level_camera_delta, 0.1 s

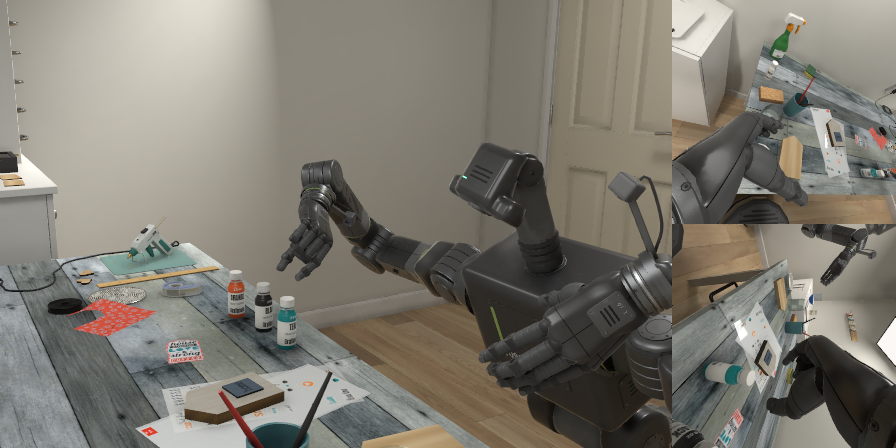R -79 387 1278, -59 72 -37, 51 -2 -86, 38, tips 15 9 125, 15 81 126, 7 44 72, -10 41 65, -22 39 58. L 217 306 778, -43 47 77, 68 -39 62, 96, tips 15 12 123, 21 -106 124, 4 -106 125, -13 -107 122, -28 -104 102. Camera 1304, 0 23 97, 100 -1 0

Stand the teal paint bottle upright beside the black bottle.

R524468504500500500499t500502500i500501500m500500501r500499501l500500500 L500500500
